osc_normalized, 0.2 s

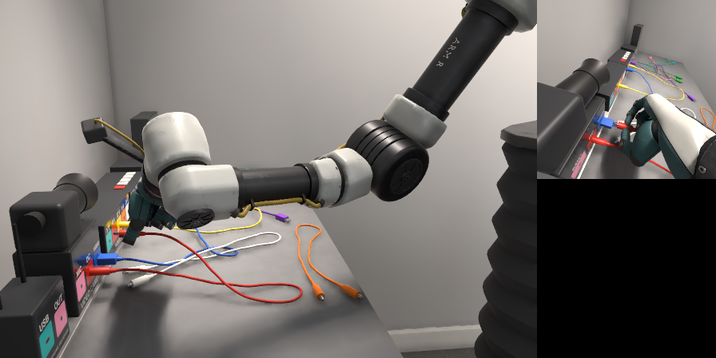R 449 -531 866, 33 -28 -90, -57 -82 4, 0, tips 18 35 106, 20 56 108, 7 45 62, -11 43 56, -22 42 50. Base. Camera 652 95 1132, -58 -77 -26, -80 60 0

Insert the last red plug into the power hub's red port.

[-0.194, -0.266, -0.008, -0.008, 0.037, -0.015, 1.00, 0.000, 0.000, 0.000, 0.000, 0.000, 0.000, 0.000, 0.000, 0.000, 0.000, 0.000, 0.000, 0.000, 0.000, 0.000, 0.000, 0.000, 0.000]
